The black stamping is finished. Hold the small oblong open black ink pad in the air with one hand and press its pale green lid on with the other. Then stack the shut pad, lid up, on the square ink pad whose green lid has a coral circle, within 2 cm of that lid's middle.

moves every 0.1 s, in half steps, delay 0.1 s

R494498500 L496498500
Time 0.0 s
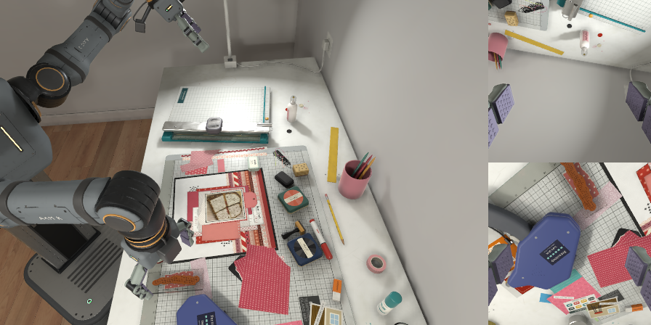C549 R460639305500600500553500585106e379590317 L471592437555583509473507596106e398590484

L500498498498498500500
L508502496492494498500
L526510491478486498500
L548522485462474499500
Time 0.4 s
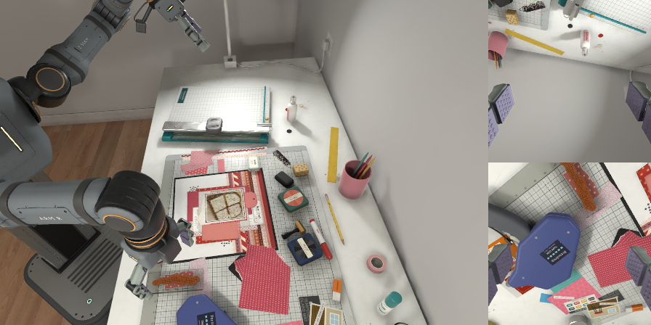C549 R459638305499600500553500585106e379590317 L472592436555583508472509595106e397589484

L572538476444460499500
L591556470430448504500
L605574460418436508500e575602464
L615596454410426516500e573608452
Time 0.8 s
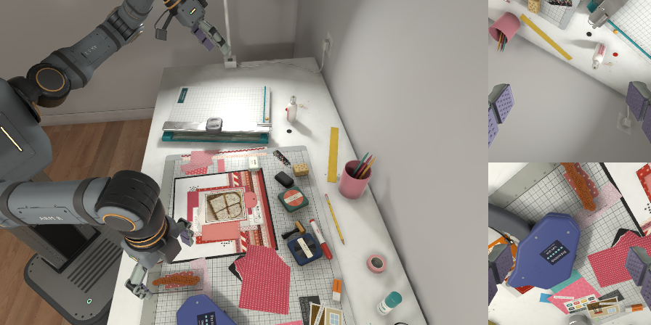C549 R460638305499600500553500585106e379590317 L484599433554584494451538579106e405598481

L617620445406418524500e571620440
L615644438407412532500e563626431
L605664430411410542500e552628421
L588676422417410548500
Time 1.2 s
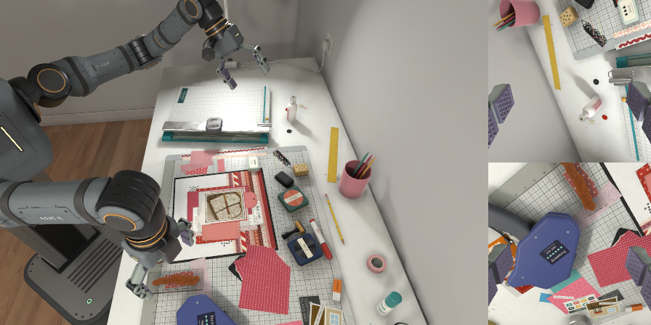C549 R460638305499600500553500585106e379591317 L504619424550582473420556521106e417617473

L568682419427414552500
L548680417437420551500
L528666419449430547500
L512642428459442541500
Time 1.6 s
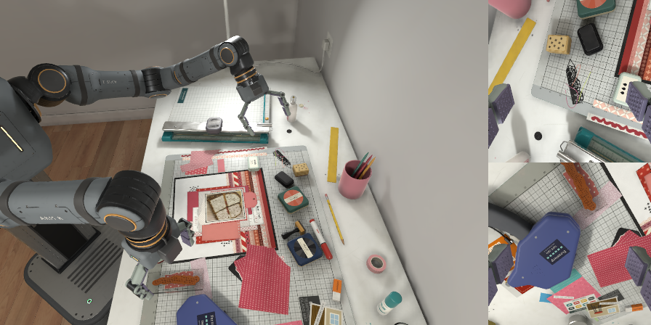C549 R460638305499600500553500585106e379590317 L517650411542582461412525460106e423636459

L503610442471456533500
L497572460480472522500
L496536478
L496512492498494504500
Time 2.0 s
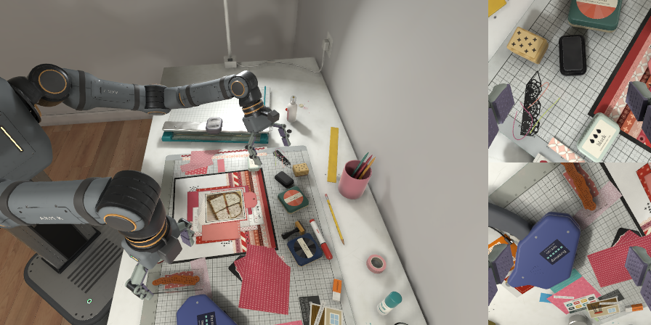C549 R460638305499600500553500585106e379590317 L518668401537582456422501437106e423646450

L498500498500498500500
hold
L498496498
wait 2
L496496500
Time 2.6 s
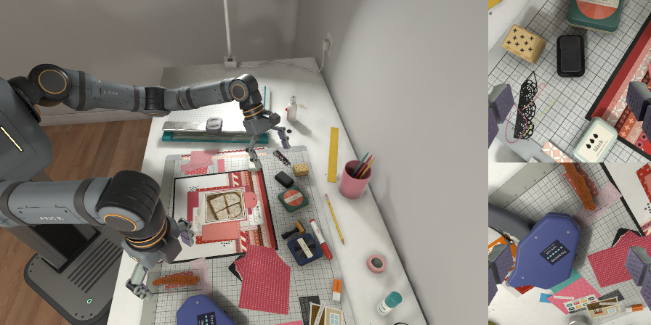C549 R460638305499600500553500585106e379590317 L518669401537582456423500436106e423647449

L494494500
hold
L494494500
hold
hold
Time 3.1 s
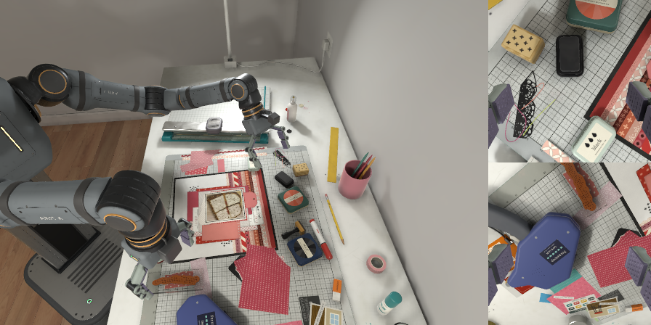C549 R460638305499600500553500585106e379590317 L518668401537582456423500436106e423647449

hold
L498496500500500500460
L498496500500500500460
L498496500500500500460
hold
L496498500500500500460
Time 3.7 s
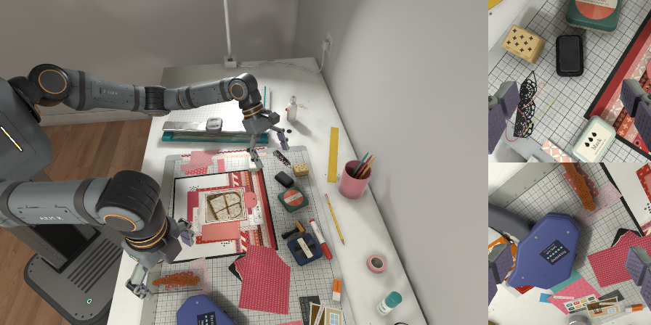C549 R460638305499600500553500585106e379590317 L518668401536582456423500436092e423647449

L496498500500500500460
hold
hold
hold
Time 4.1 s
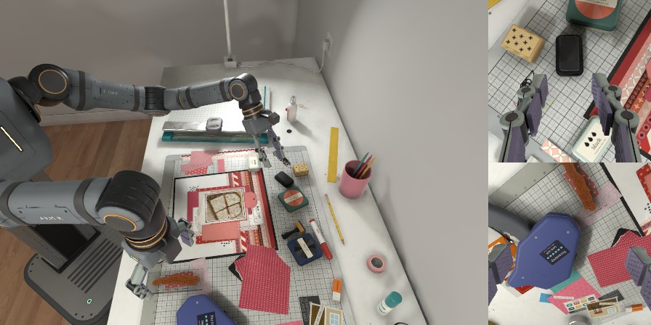C549 R460638305499600500553500585106e379590317 L517668401536582456423500436045e423647449

hold
R494500500502502498500 L500498498
R498502502504504498500 L502504494
R504506504508510494500 L506512486
R512514508512514492500 L512522480
R518518512516520490500e504538488 L517530476
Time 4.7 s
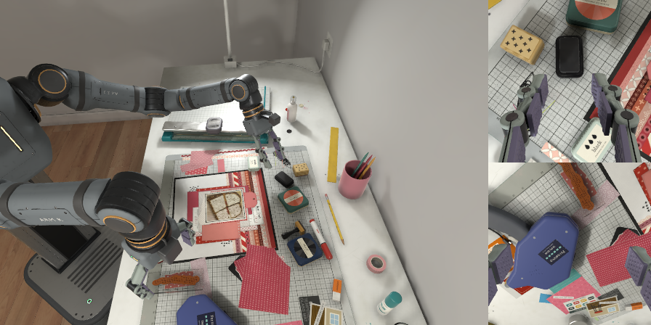C549 R460639306500600502555498584106e380591317 L518669400536582456423500436045e423648448

R522520516522526488500e512556484 L519534472
R524520515524528487500 L517534474500498498500
R522520514524528487500 L516528478
R516514512518522490500e504530488 L510520484
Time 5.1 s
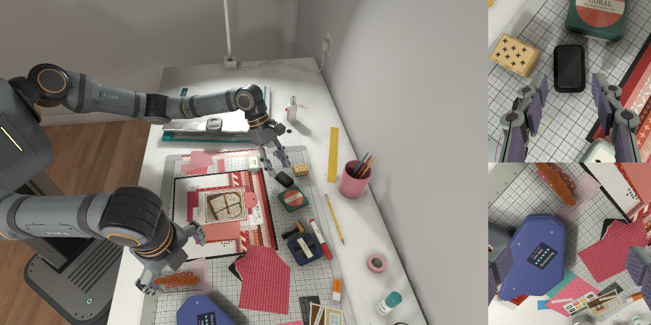C549 R465642308507599512565486575106e381597315 L522675396536582456423499436045e425650441

R510510510514516492500e504528490 L506512490
R504504506e500520496
R498502504506504498500
R494500500502502498500
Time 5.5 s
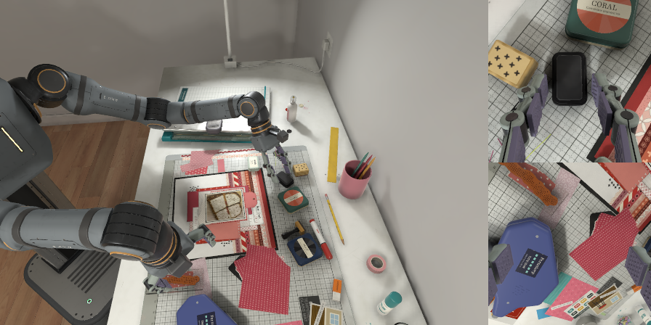C549 R468645309514597520572476565106e381602313 L523679394537582456424500435045e425651438

R492500500
hold
hold
hold
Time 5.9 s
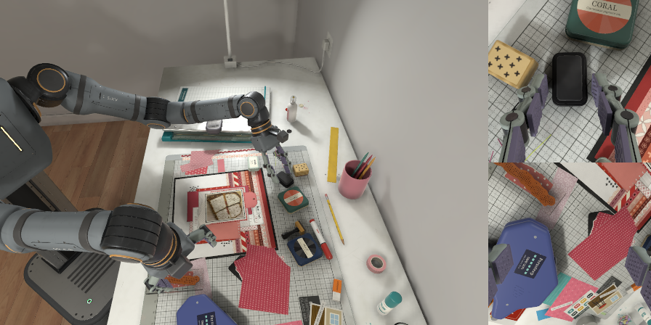C549 R468645309514597521572475564106e381604313 L523678394537582456424500435045e425651438

R492498502500500500478 L496496500500500500460
L496498500500500500460
R492498500 L498498500500500500460
L498498500500500500461
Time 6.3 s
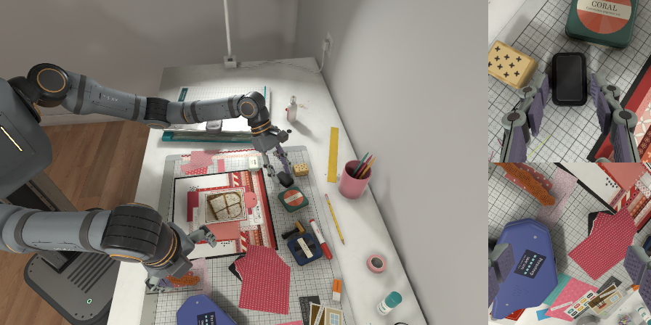C549 R469645309514597521572476564100e381604313 L523678394537582456424500435039e425651438

hold
hold
hold
R496500502502502498500 L496492500
R500502504506506498500e496488498 L496488498
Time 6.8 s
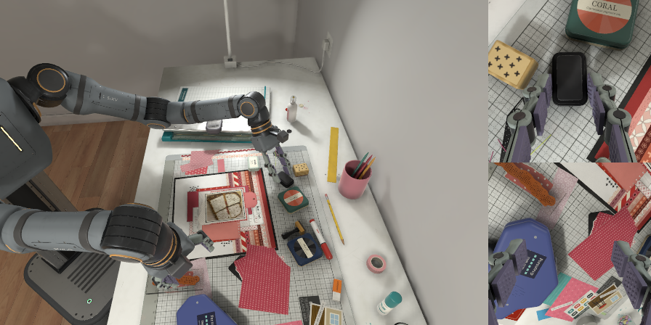C549 R468645309514597521572476564084e381604313 L523678394537582456424500435036e425651438

R506506506512514496500 L496476496
R510510508518520494500 L494466492
R516512510524526491500 L490456482
R518514510530530491500 L483450470498500502500
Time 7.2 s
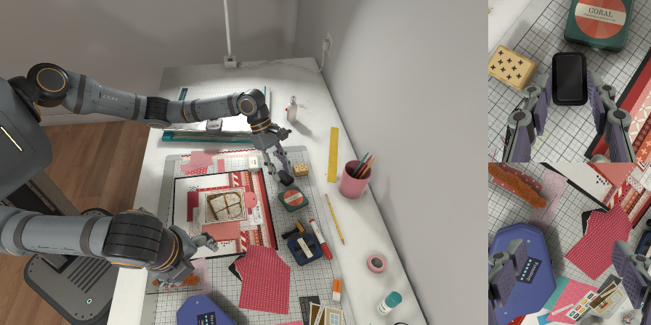C549 R471646310518595526577470557084e381603312 L523675393537582456424500435036e426650438

R520514510532534491500 L477448456496500504500
R520512510532534493500 L471448447
R518512508532534493500 L467452439496500504500
R516510506534534493500 L463458433496500506500
